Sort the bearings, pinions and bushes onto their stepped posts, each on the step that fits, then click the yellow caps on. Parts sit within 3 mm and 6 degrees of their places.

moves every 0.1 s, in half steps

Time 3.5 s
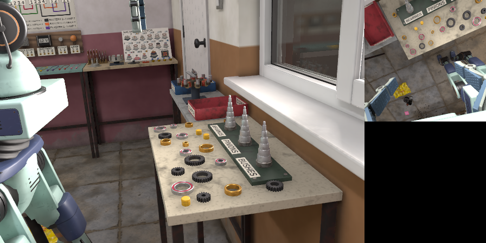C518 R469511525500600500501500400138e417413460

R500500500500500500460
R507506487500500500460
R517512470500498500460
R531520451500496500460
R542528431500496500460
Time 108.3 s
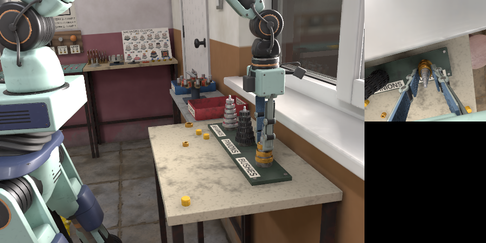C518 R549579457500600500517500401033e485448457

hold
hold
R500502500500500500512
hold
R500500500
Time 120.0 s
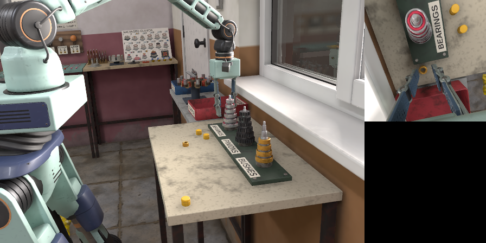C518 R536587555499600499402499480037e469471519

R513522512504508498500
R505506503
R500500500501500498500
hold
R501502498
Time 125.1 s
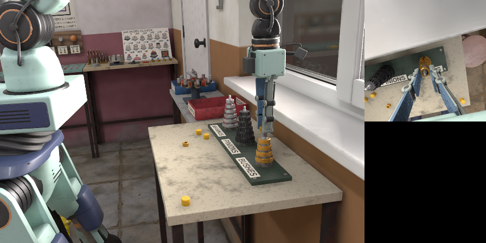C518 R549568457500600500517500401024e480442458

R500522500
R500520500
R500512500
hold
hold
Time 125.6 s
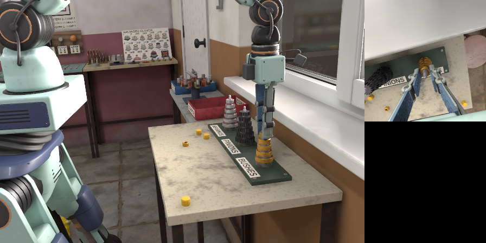C518 R549571457500600500517500401024e482444459

R500502500500500500511
hold
hold
hold
R497488500
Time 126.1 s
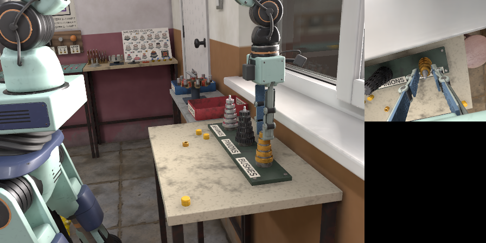C518 R549571457500600500517500401035e482444458

R491470499
R475464497
R455476495
R437494506
R429510530
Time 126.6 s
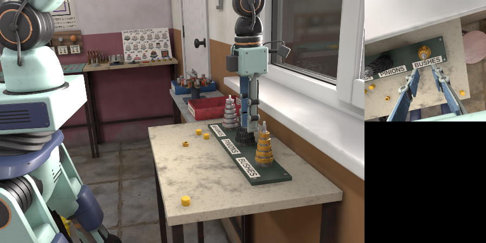C518 R537566457501600500517500401035e474436458

R430520553
R433526566
R436530572
R441528576
R443528577
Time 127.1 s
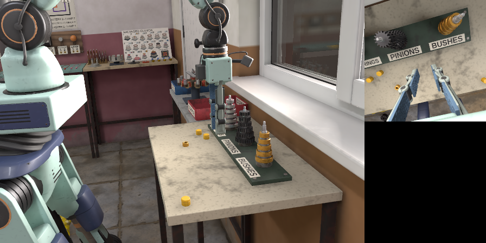C518 R521573475501600500517499401035e469432468

R442528574
R442530574
R442530574
R443532572
R444534571
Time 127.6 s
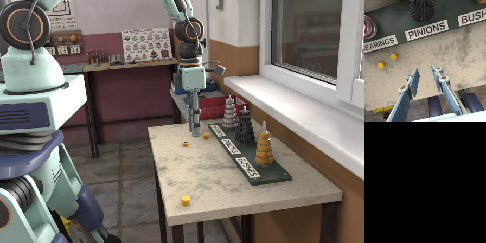C518 R506581495501600499517499401035e466433482

R453538559
R468538541
R485528521
R496512509
R499502502
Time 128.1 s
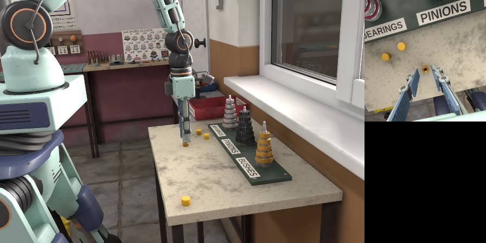C518 R498589505500600500517499401035e467438491

hold
hold
R500514500
R500526500
R500522500
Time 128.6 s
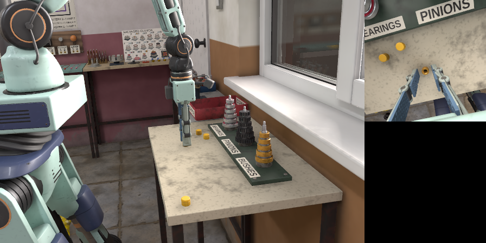C518 R498592505500600500517500401035e469440491

R500512500500500500474
R500506500
R500504500
hold
hold
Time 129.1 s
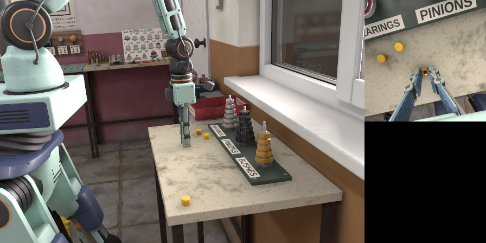C518 R498593505500600500517500401019e470441492

R506476495
R515450486
R532436469
R552436451
R566444439
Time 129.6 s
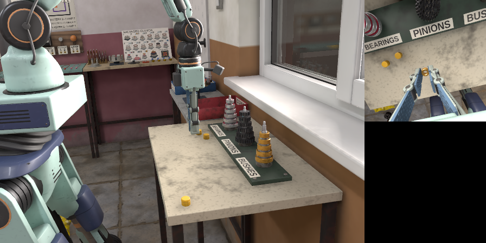C518 R507579497500600500517500401019e466434483

R571452435e504488454
R571456435e506492460
R571458435e508496461
R569458434e510500463
R569458434
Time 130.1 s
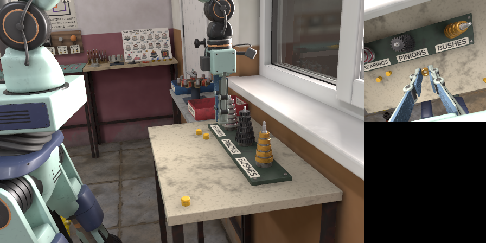C518 R524568480500600500517500401019e468432471

R571458435
R571460435
R572464434
R571470435
R557488448
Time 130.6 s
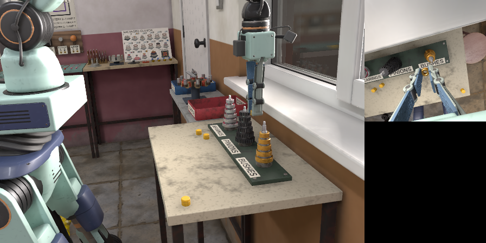C518 R545557460500600500517500401019e474435462

R540504465
R520508482
hold
hold
hold
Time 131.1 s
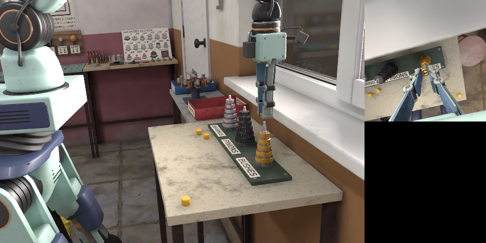C518 R549558457500600500517500401019e477438459

R500516500
R500530500
R500532500
R500524500
R500520500
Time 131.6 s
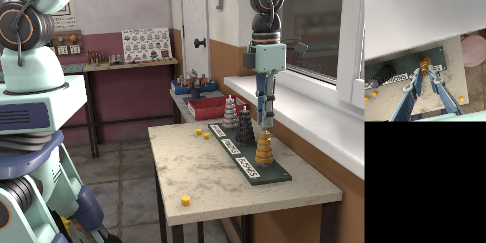C518 R549565457500600500517500401019e479441459

R500518500
R500512500
hold
hold
R500502500500500500511
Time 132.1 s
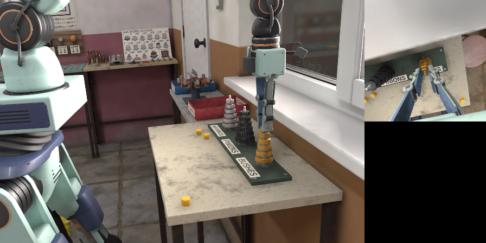C518 R549567457500600500517500401019e480442459

hold
R500500500
hold
R500496500
R493480500
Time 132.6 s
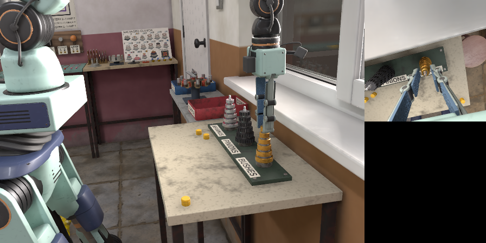C518 R549567457500600500517500401030e480442459

R482464497
R458470490
R435490481
R424510465
R420526450500500500506
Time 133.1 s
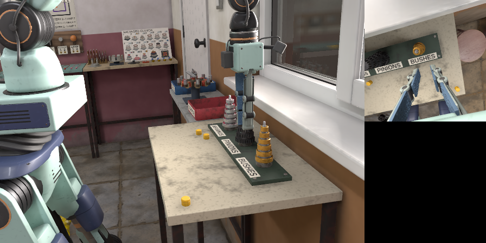C518 R536563452501600500517500401030e471433457

R425536439
R429540437
R432540437
R432540437
R433540435
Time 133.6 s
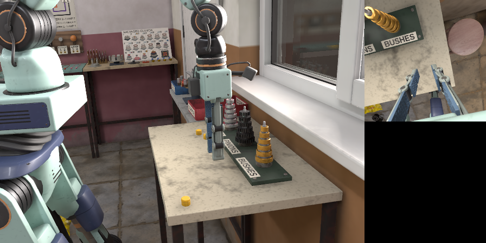C518 R514574433501600500517500401036e468430447

R433542435
R434546438
R440548443
R456546459
R473538476
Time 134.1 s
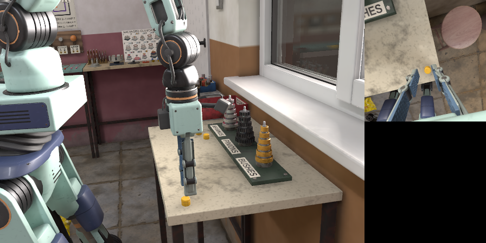C518 R499587419501600500517500401036e469434434

R487522488
hold
R500500500
hold
R500502500
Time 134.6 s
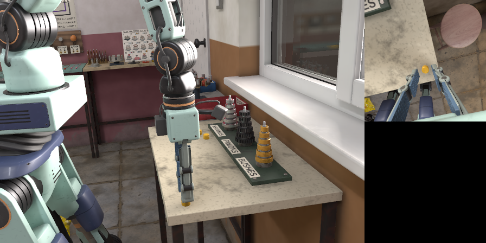C518 R498589418500600500517500401036e470436432

R500512500
R500522500
R500520500
R500512500500500500473
R502506501
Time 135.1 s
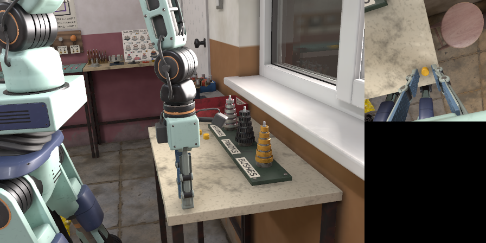C518 R498593418500600500517500401033e473439431

hold
hold
hold
hold
hold
